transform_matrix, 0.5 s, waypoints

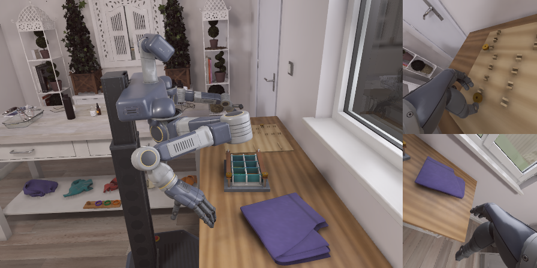R 140 -526 202, 0 0 -100, 96 -27 0, 96, tips 15 -12 123, 21 106 124, 4 106 125, -13 107 122, -28 104 102. L 539 543 52, 0 0 -100, -69 -72 0, 41, tips 15 -19 124, 24 -75 125, 6 -74 126, -10 -40 66, -22 -39 60. Base. Camera 113 -1178 755, 10 91 -40, 99 -13 -5
right matrix: 0.266 0.964 0.001 0.140 0.964 -0.266 0.001 -0.526 0.001 0.001 -1.000 0.202; gripper: 0.096; thumb: 0.015 -0.012 0.123; index: 0.021 0.106 0.124; middle: 0.004 0.106 0.125; ring: -0.013 0.107 0.122; little: -0.028 0.104 0.102
left matrix: 0.720 -0.693 -0.002 0.539 -0.693 -0.720 0.002 0.543 -0.003 0.000 -1.000 0.052; gripper: 0.041; thumb: 0.015 -0.019 0.124; index: 0.024 -0.075 0.125; middle: 0.006 -0.074 0.126; ring: -0.010 -0.040 0.066; little: -0.022 -0.039 0.060
base: 0.000 0.000 0.000

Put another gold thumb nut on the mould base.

right matrix: 0.266 0.964 0.001 0.140 0.964 -0.266 0.002 -0.526 0.003 0.000 -1.000 0.202
left matrix: 0.726 -0.687 0.002 0.536 -0.687 -0.726 -0.004 0.541 0.004 0.001 -1.000 0.023; middle: 0.006 -0.075 0.125; little: -0.021 -0.039 0.060
